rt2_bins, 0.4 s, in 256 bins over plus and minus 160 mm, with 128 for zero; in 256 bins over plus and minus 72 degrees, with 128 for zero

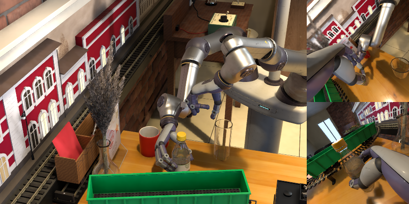R 746 186 853, 2 87 -49, 100 -2 1, 61, tips 17 12 137, 26 88 138, 5 90 138, -15 90 134. L 644 190 1010, 1 0 -100, -30 95 -1, 46, tips 17 -20 137, 25 -83 138, 6 -83 138, -11 -31 88. Camera 1638 1093 1834, -56 -66 -51, -76 65 -1

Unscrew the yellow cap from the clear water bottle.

0 128 128 128 128 128 128 147 128 141 126 127 121 127 128 124 127 128 124 128 128 128 128 128 128 128 143 128 128 128 128 128 128 128 128 128 128 128 128
